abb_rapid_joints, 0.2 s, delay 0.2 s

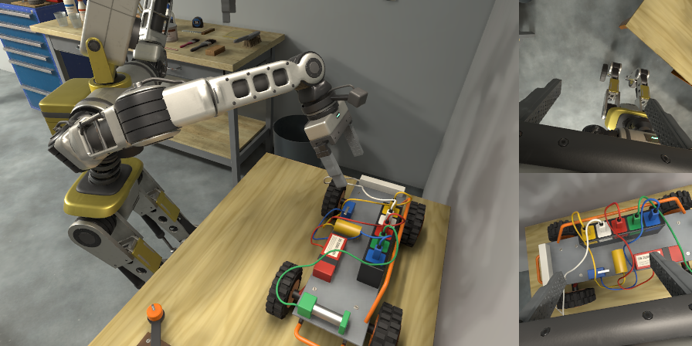R joints 125 28 -118 70 -87 76 -118, 626 -240 262, 50 -22 -84, -41 -91 0, 110. L joints -9 146 45 82 147 -113 34, 321 244 440, 0 0 -100, 0 -100 0, 110. Torso joints 375. Base. Camera 488 -811 669, -6 79 -61, 100 7 0
T_ROB_R: MoveAbsJ [124.7,27.8,-117.7,69.9,-87.1,75.6,-117.7], vmax, fine, tool0;
T_ROB_R: g_MoveTo 110.0;
T_ROB_L: MoveAbsJ [-8.5,145.8,45.5,82.4,147.3,-113.5,33.8], vmax, fine, tool0;
T_ROB_L: g_MoveTo 110.0;
Set_torso [375.5];
Set_base [0.0,0.0,0.0];

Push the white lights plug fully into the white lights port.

Stop;
